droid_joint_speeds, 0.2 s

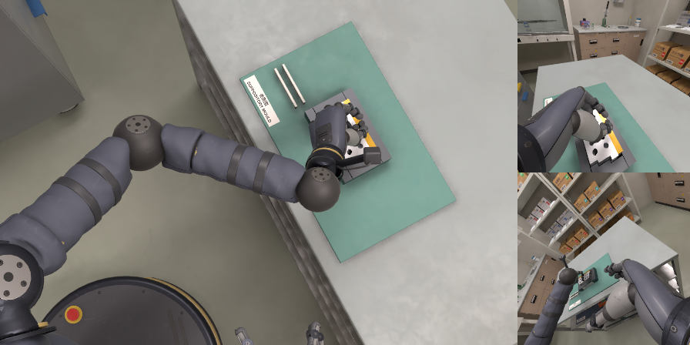R joints 32 20 -40 140 24 -82 115, 431 43 260, 14 94 -32, 94 -23 -26, 96, tips 15 -12 123, 21 106 124, 4 106 125, -13 107 122, -28 104 102. L joints 52 36 -53 83 5 -93 136, 686 356 94, 63 5 -77, 5 -100 -3, 4, tips 16 -33 124, 16 -59 126, 7 -45 63, -10 -43 55, -22 -42 51. Torso joints 666. Camera 424 111 1327, 4 17 -99, 96 -28 0

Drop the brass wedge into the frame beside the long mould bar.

[0.00, 0.00, 0.00, 0.00, 0.00, 0.00, 0.00, 0.00, 0.000, 0.000, 0.000, 0.000, 0.000, 0.000, 0.000, 0.000, 0.000, 0.000, 0.000, 0.000, 0.000, 0.000, 0.000, 0.06, 0.19, 0.11, 0.52, 0.13, -0.41, -0.10, 0.77, -0.002, 0.077, 0.000, -0.005, -0.081, 0.000, 0.000, 0.013, 0.023, 0.000, 0.011, 0.024, 0.001, 0.007, 0.018, 0.000]
